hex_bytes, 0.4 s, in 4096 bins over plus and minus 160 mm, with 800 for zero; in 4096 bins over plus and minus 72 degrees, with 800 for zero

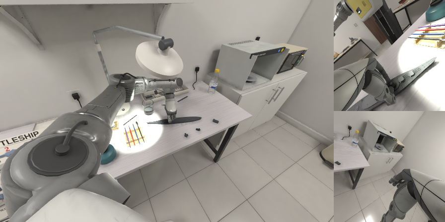R 558 271 196, 0 100 0, 57 0 82, 104, tips 9 -10 133, 25 112 135, 7 113 135, -11 113 131. L 13 607 598, 0 100 0, -18 0 98, 5, tips 17 -36 122, 18 -66 124, 7 -47 75, -11 -44 66. Base. Head 34 41. Camera 627, 0 66 75, 100 0 0

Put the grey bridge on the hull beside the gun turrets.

800800800800800800000800800800800800800800800800800800800800800800800800800F1B8048228008007CC811800800800800800800800800800800800
